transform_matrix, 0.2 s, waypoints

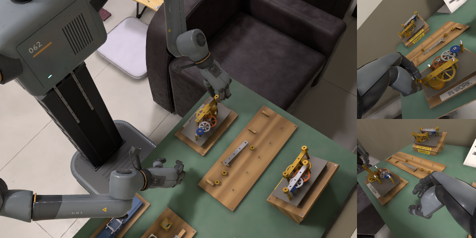R 439 20 64, -39 55 -74, 90 41 -16, 30, tips 17 23 123, 26 70 125, 6 70 125, -15 71 121. L 407 303 94, 4 1 -100, -100 -2 -4, 9, tips 17 -33 124, 25 -59 124, 6 -58 124, -14 -43 56. Base. Camera 793 -231 1158, -35 32 -88, 75 66 -7
right matrix: -0.216 0.895 -0.390 0.439 0.724 0.414 0.551 0.020 0.655 -0.163 -0.738 0.064; gripper: 0.030; thumb: 0.017 0.023 0.123; index: 0.026 0.070 0.125; middle: 0.006 0.070 0.125; ring: -0.015 0.071 0.121
left matrix: 0.022 -0.999 0.036 0.407 -1.000 -0.021 0.007 0.303 -0.007 -0.037 -0.999 0.094; gripper: 0.009; thumb: 0.017 -0.033 0.124; index: 0.025 -0.059 0.124; middle: 0.006 -0.058 0.124; ring: -0.014 -0.043 0.056
base: 0.000 0.000 0.000

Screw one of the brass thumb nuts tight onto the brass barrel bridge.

right matrix: -0.215 0.898 -0.383 0.440 0.733 0.408 0.544 0.020 0.645 -0.164 -0.746 0.063; index: 0.026 0.069 0.125; ring: -0.015 0.070 0.121
left matrix: 0.001 -0.999 0.038 0.418 -1.000 -0.001 0.001 0.307 -0.001 -0.038 -0.999 0.095; gripper: 0.002; thumb: 0.017 -0.033 0.123; middle: 0.006 -0.060 0.124; ring: -0.013 -0.042 0.056
